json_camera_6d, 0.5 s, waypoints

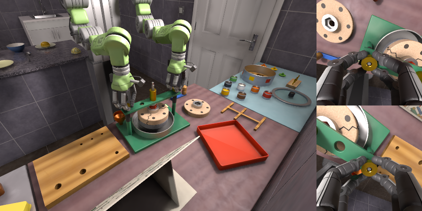R -133 0 673, -1 80 60, -35 56 -76, 8, tips 19 -12 146, 18 12 146, -18 11 145, -18 -11 146. L 85 -86 793, -1 80 59, -60 47 -65, 8, tips 18 13 146, 18 -11 146, -18 -12 146, -18 12 145. Base. Camera 590, 1 -80 -59
{"right": {"position": [-0.133, 0.000, 0.673], "rotation": [0.938, 0.213, -0.273, -0.346, 0.556, -0.756], "gripper": 0.008, "thumb": [0.019, -0.012, 0.146], "index": [0.018, 0.012, 0.146], "middle": [-0.018, 0.011, 0.145], "ring": [-0.018, -0.011, 0.146]}, "left": {"position": [0.085, -0.086, 0.793], "rotation": [0.801, 0.363, -0.476, -0.599, 0.471, -0.648], "gripper": 0.008, "thumb": [0.018, 0.013, 0.146], "index": [0.018, -0.011, 0.146], "middle": [-0.018, -0.012, 0.146], "ring": [-0.018, 0.012, 0.145]}, "base": [0.000, 0.000, 0.000]}

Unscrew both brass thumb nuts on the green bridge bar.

{"right": {"position": [-0.133, -0.001, 0.673], "rotation": [0.733, -0.400, 0.550, 0.680, 0.445, -0.582], "gripper": 0.000, "thumb": [0.019, -0.004, 0.143], "index": [0.018, 0.000, 0.141], "middle": [-0.018, 0.000, 0.141], "ring": [-0.018, -0.001, 0.142]}, "left": {"position": [0.084, -0.086, 0.792], "rotation": [0.896, -0.256, 0.362, 0.444, 0.538, -0.717], "gripper": 0.000, "thumb": [0.018, 0.006, 0.143], "index": [0.018, 0.000, 0.141], "middle": [-0.018, -0.002, 0.141], "ring": [-0.018, 0.002, 0.141]}, "base": [0.000, 0.000, 0.000]}
